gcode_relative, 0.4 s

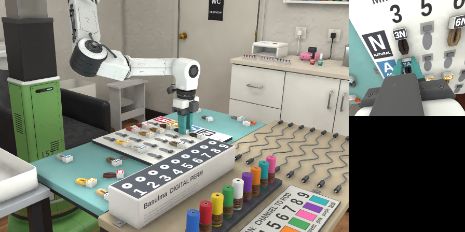R 730 116 27, 0 0 -100, 0 -100 0, 24. Base. Camera 1502 -888 494, -60 73 -31, 77 64 2

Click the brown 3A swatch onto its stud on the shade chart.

G91 G1 X0.0 Y0.0 Z2.0 A0.0 B0.0 C0.0 S36.2
